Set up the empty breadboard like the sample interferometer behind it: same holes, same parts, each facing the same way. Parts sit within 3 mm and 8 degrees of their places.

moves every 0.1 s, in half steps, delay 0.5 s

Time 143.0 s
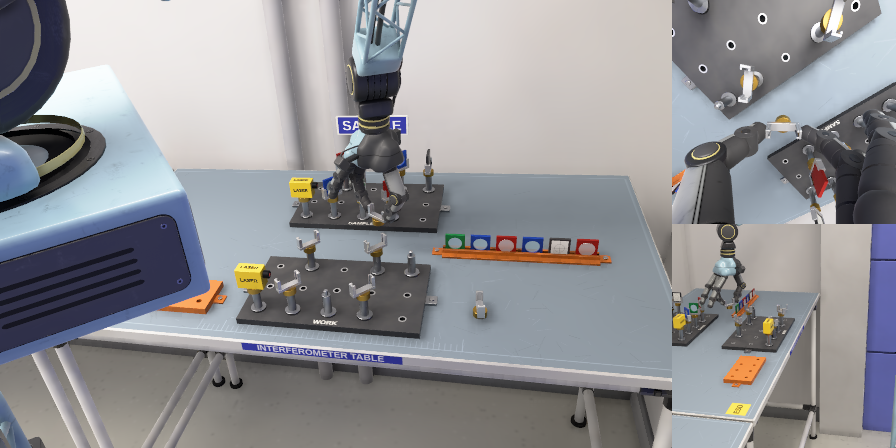C531 R503655516498600504438495578042t500466676i530607670m500531678r470607670e513501437

R453500423499538501500
R455508422499538501500
R456512423499538501500r500498501
R455512422497538500500
R456512423497538500500
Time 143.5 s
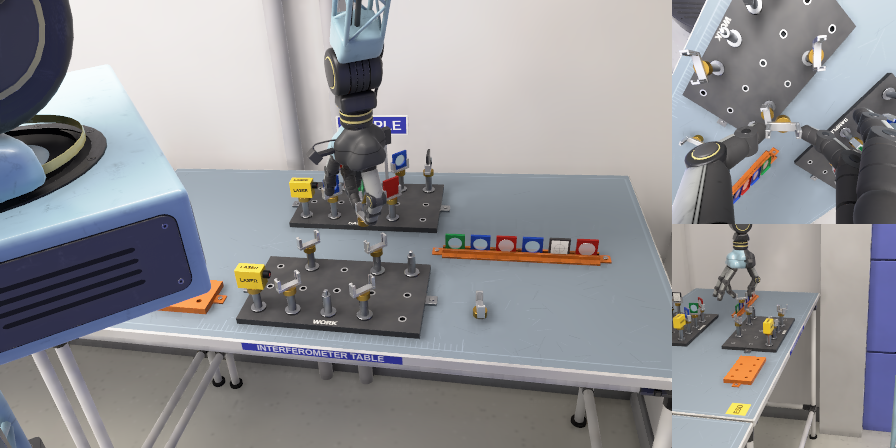C531 R495647501499600505464495593042t500466676i530598675m500531678r470598675e507482437

R456512426499538499500
R462514431499536499500
R467518444499528499500
R478524459500520500500
R489522477500510500500
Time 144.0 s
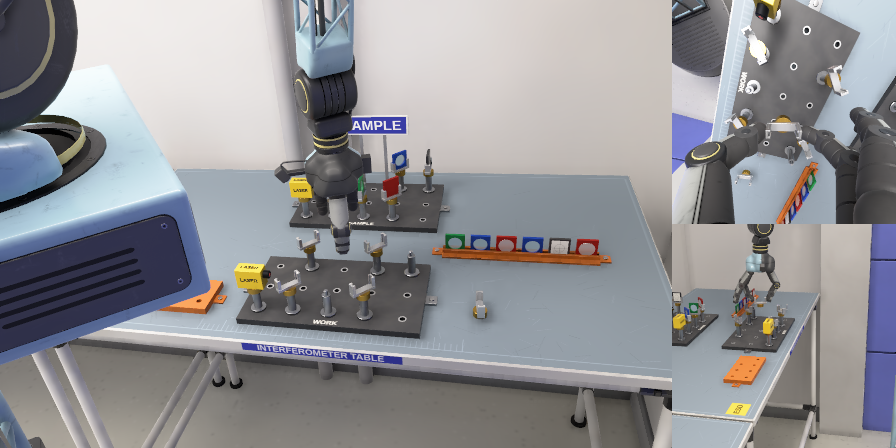C531 R484649481500600504497496600042t500466676i530595676m500531678r470597676e490470444

R495518490
hold
R500504500
hold
hold
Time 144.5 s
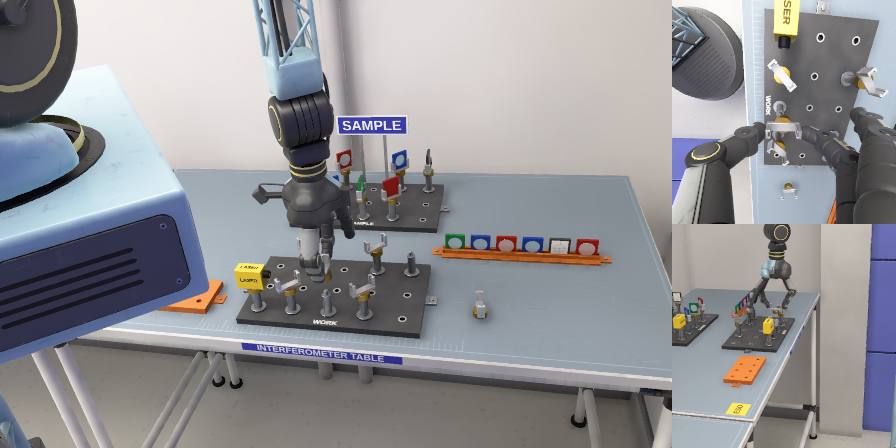C531 R476655467501600504523495597042t500466676i530595677m500531678r470596676e469470453

hold
R500506500499500501500
R501512501
R503516500499500501500
R500514500
R499512499
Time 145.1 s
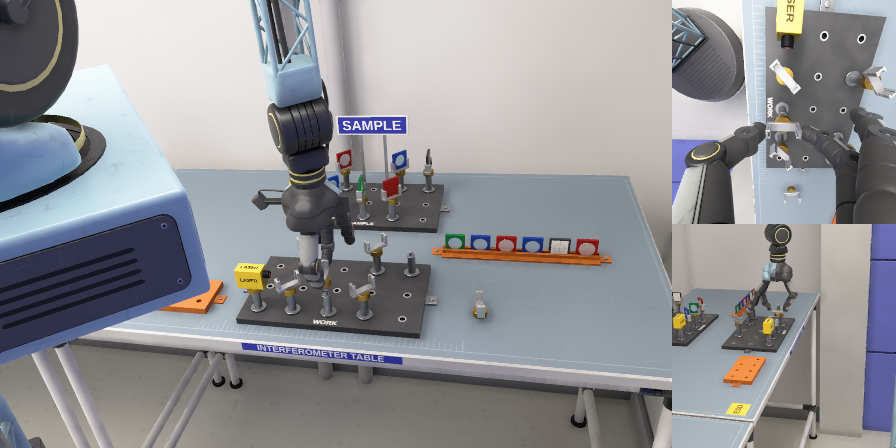C531 R476656467501600504523496597042t500466676i530595677m500531678r470596676e468472454

R500510500
R500510500
R500508500
hold
hold
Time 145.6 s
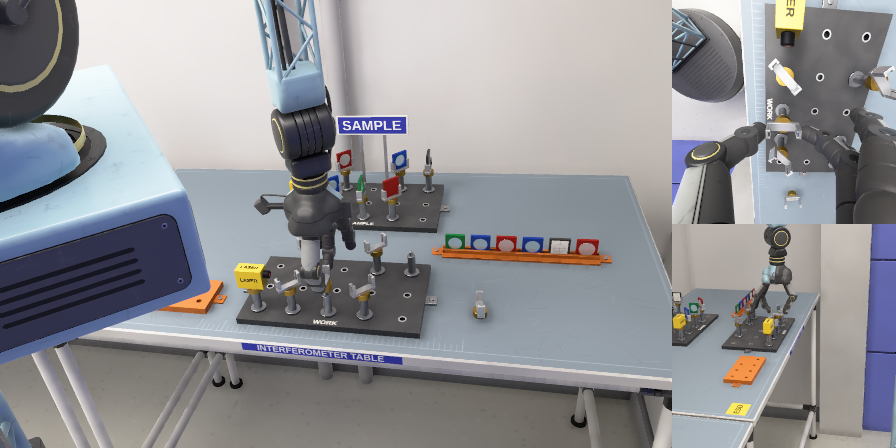C531 R476659467500600503523497597042t500466676i530595677m500531678r470596676e470475454

hold
R501502499t500507498m500489497
R501504499t500499500m500499500
R500506500m500501500
R500506500t500499500
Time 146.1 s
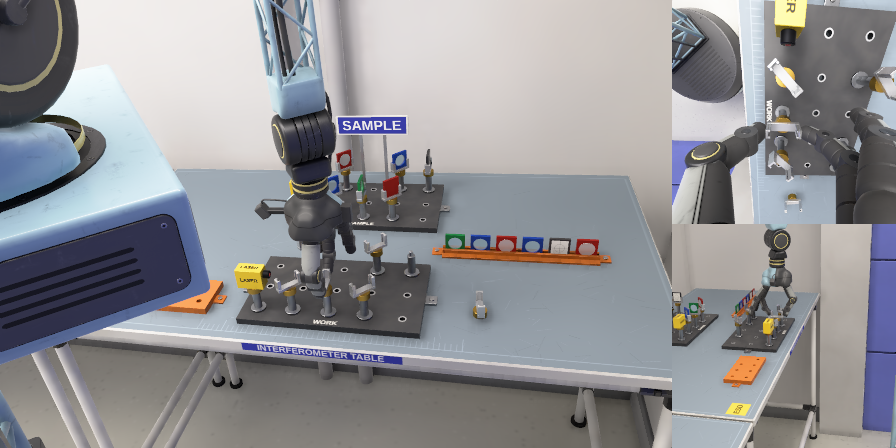C531 R476661467500600503523497597042t500466676i530595677m500531678r470596676e470477455

R499502499m500501500
Rt500499500
R500496500t500495500i500502499m500505500r500502499
R500494500t500490500i500516491m500510500r500515492
R500482500t500490500i500519489m500512500r500520487
R501470499t500493500i500519488m500508500r500520487
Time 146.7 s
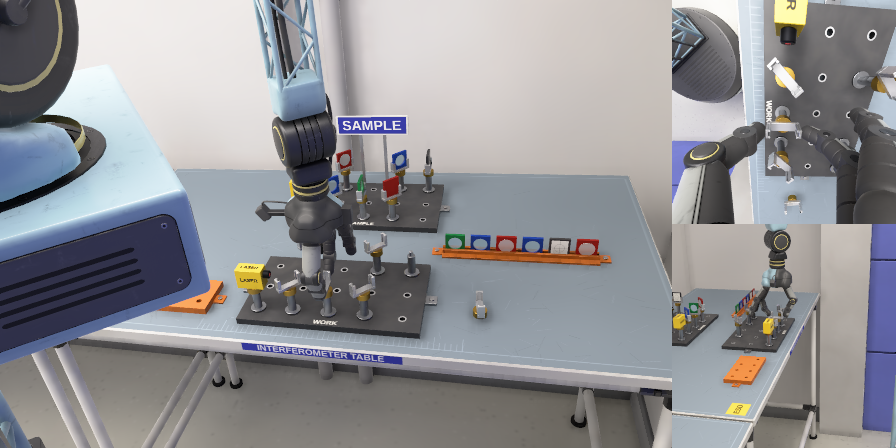C531 R476662467500600503523497597046t500464676i530595677m500533678r470596676e470478456

R510454498i500516489m500503500r500515488
R522448496i500512491r500511492
R544454496i500508493
R563470492r500504497
R586494491i500503497
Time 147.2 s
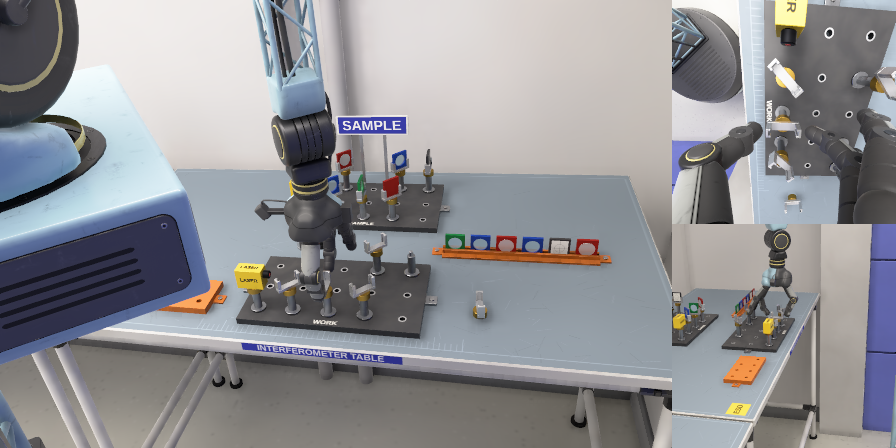C531 R476661467500600503523497597061t500457676i530606671m500541678r470607670e470476455

R602512491500498500500i500503497
R613524491i500503497
R617528489i500503497e618538437
R617528489i500503497e621544428
R617530486i500503497e611546427
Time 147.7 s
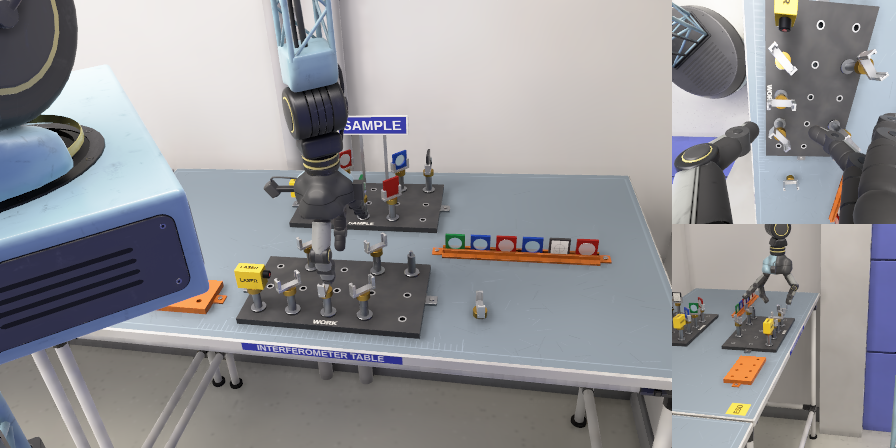C531 R483650466501600503523496597067t500454676i530621661m500544678r470624658e479467448

R617530489503498500500
R613530491i500503497
R604528491501498499500i500504497
R592528491
R570528493
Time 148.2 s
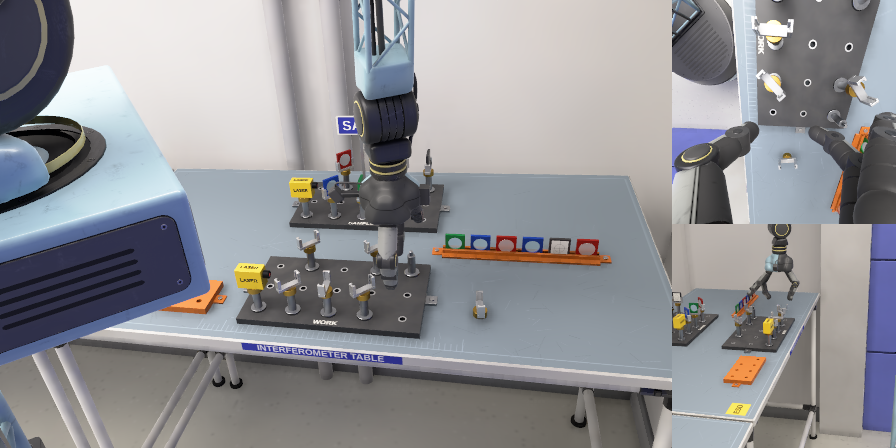C531 R511656464501600503522497598067t500454676i530619662m500544678r470625657e507474433

R551528497i500505496
R530524497i500505496
R513520498i500504496
hold
R497504500i500503497
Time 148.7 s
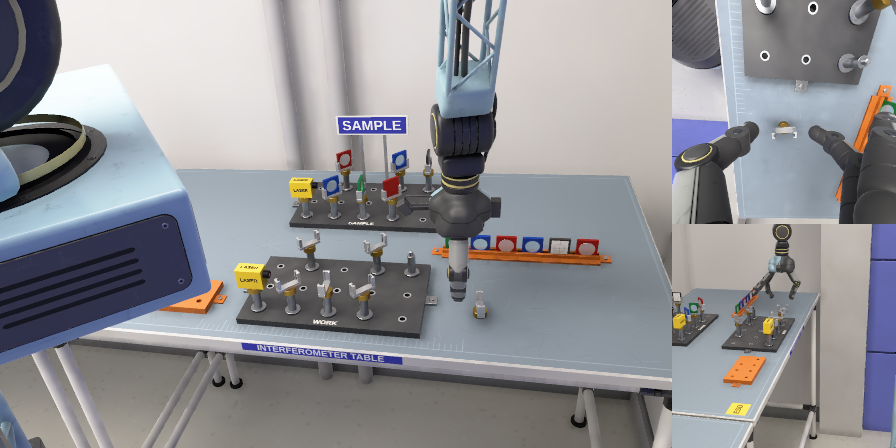C531 R538663462501600503520497598067t500454676i530618663m500544678r470625657e529487416

Ri500503497
hold
hold
R501514501500494500500t500504500m500497500
R501526501500488500500t500505500m500495500
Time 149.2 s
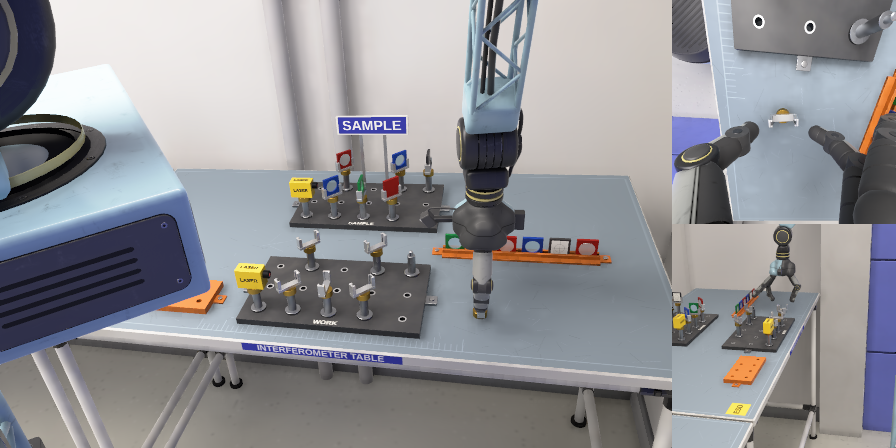C531 R546668462501600504520496598067t500454676i530621660m500544678r470625657e534494412

R503534500500488500500m500495500
R503530503503492500500t500505500m500495500
R500522500t500505500m500495500
R500514500t500505500m500495500
Rt500505500m500495500
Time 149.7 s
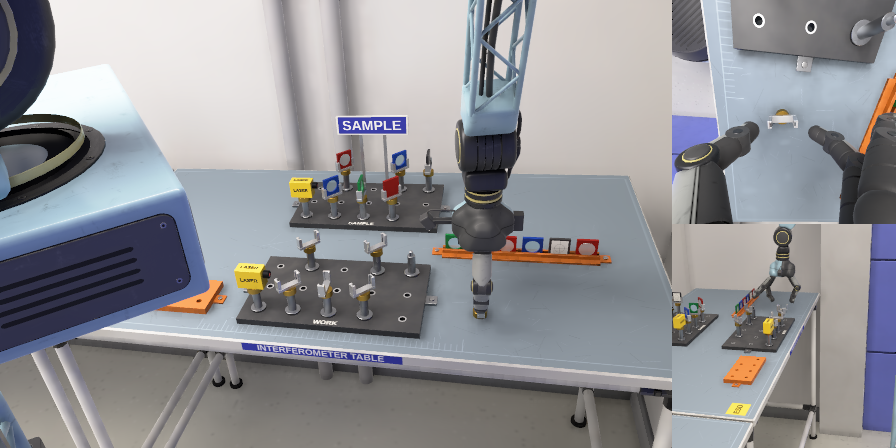C531 R545670462501600504518496598065t500455676i530621661m500543678r470625657e533495413

R499506499t500505500m500495500
Rt500505500m500495500
R500502500t500505500m500495500
R500502500t500502499m500496499
Rt500507498i500501499m500488497r500497502
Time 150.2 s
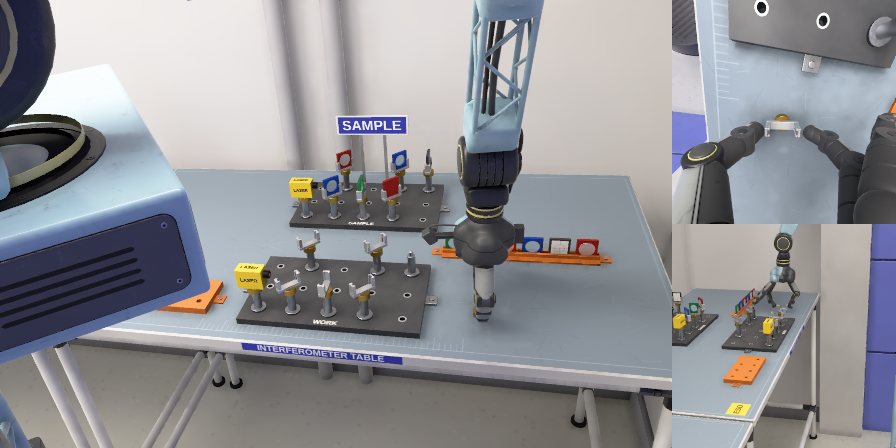C531 R546676462501600505513495599051t500461676i530620661m500536678r470625657e535501412

Rt500512496i500497502m500481494r500493506
R500498500t500514496i500494505m500479493r500492507
R500488500i500493505m500479494r500492506
R497476503i500495503r500492506
R488464513i500496503r500492506
R475458528499502501500i500493504r500492505e484468515
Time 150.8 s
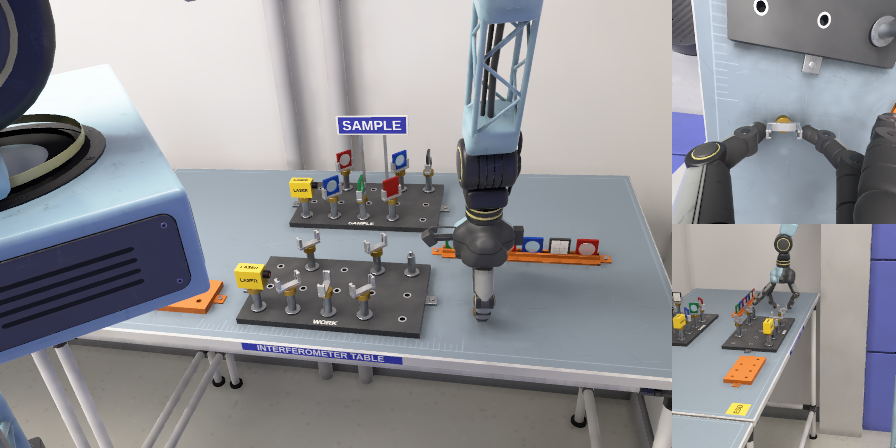C531 R546677462501600505513495599044t500465676i530620661m500532678r470624658e535502413

R457454548497504500500i500493504r500492505e473464527
R445454561499506499500i500496502r500495503
R436452572500508500500i500495502r500494503
R436454572500508500500i500495503
R440456570500506500500
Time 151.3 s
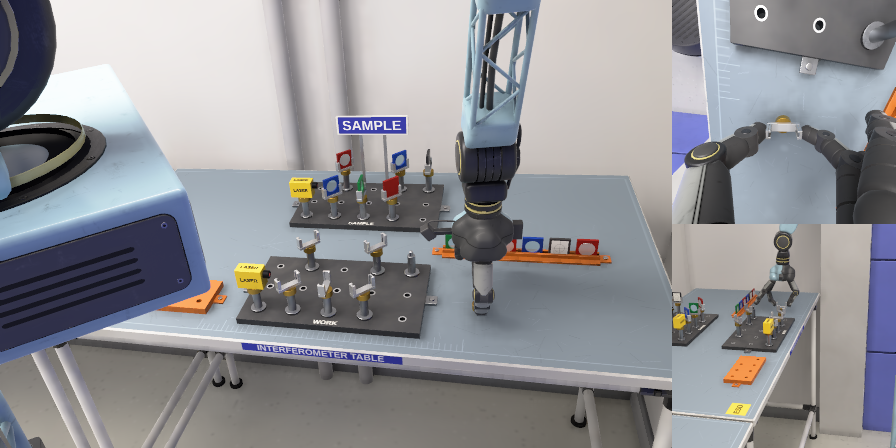C531 R545673463501600505513495599042t500466675i530610668m500531678r470612667e534498413

R443460564500506500500i500494503r500495502
R449468557499506501500i500497501r500495502
R457476548
R468490536500502500500i500498500r500496502
R477500525
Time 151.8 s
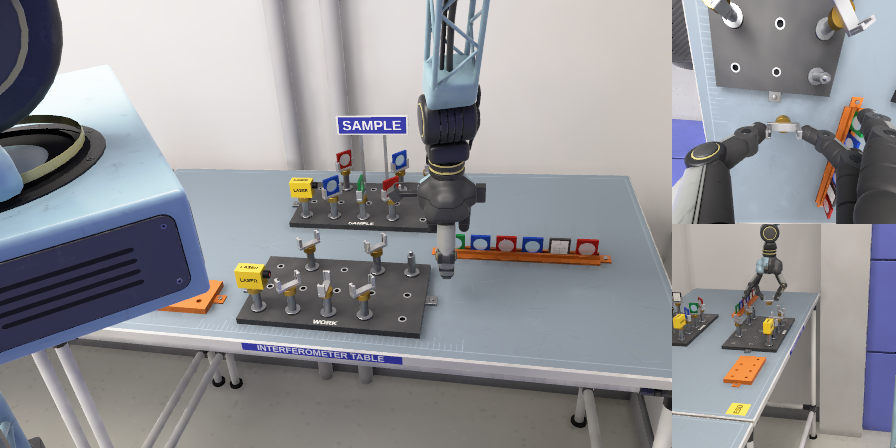C531 R530660480501600504519496598042t500466675i530601674m500531678r470601673e521487425

R487508515501502501500
R495510506
R501508499
hold
R500500500
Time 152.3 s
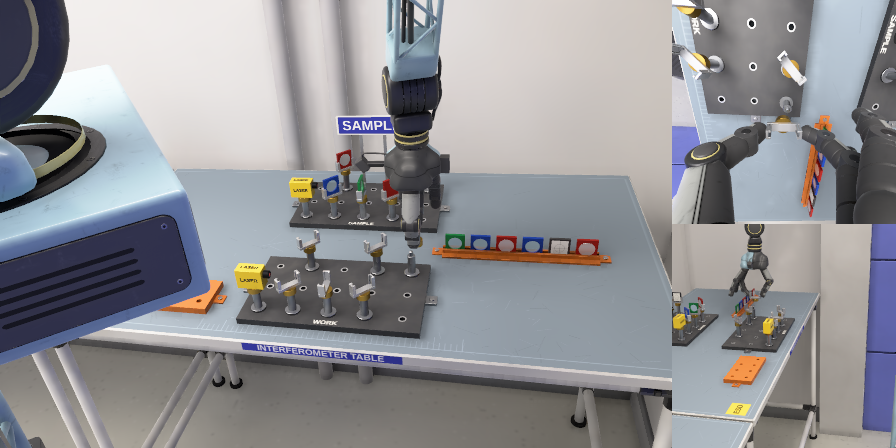C531 R519654491501600504522496597042t500466675i530597676m500531678r470596675e515485431

hold
hold
R501506499
R501512499
R501516499499500501500e511520497
